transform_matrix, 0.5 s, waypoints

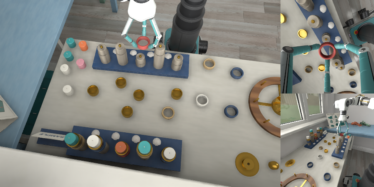R 360 -198 174, 0 1 -100, -54 84 1, 46, tips 0 -29 199, 26 15 199, -25 15 199. Base. Camera 812 -128 779, -38 -8 -92, -14 99 -3
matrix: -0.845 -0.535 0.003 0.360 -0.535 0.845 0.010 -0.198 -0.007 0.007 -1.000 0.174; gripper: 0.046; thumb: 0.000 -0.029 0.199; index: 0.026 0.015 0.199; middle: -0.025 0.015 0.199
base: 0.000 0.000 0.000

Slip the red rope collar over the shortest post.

matrix: -0.860 -0.510 0.007 0.358 -0.510 0.860 0.002 -0.211 -0.007 -0.002 -1.000 0.097; gripper: 0.031; thumb: 0.000 -0.019 0.196; index: 0.011 0.006 0.195; middle: -0.009 0.006 0.195
